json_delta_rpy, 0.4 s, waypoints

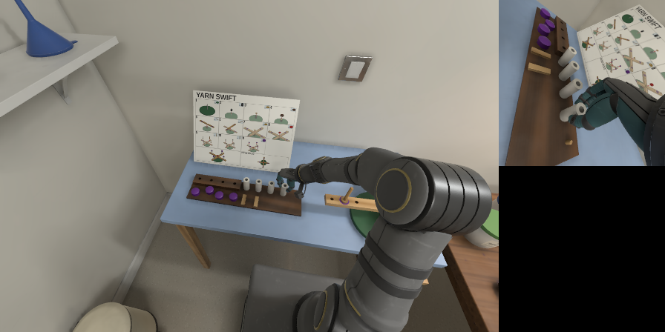R 461 113 56, 0 0 -100, 65 76 0, 19, tips 13 21 104, 18 53 106, 3 52 106. Base. Camera 16 172 682, 64 11 -76, 17 -99 0

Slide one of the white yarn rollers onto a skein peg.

{"arm": {"position": {"x": -0.1, "y": -0.4, "z": 0.8}, "grip": 0.03, "thumb": {"thumb_x": 0.9, "thumb_y": 10.8, "thumb_z": -2.2}, "index": {"index_x": 0.1, "index_y": -6.4, "index_z": -2.2}, "middle": {"middle_x": -0.1, "middle_y": -3.0, "middle_z": -1.8}}, "base": {"forward": 0.2, "left": 0.0, "turn_left": 0.0}}
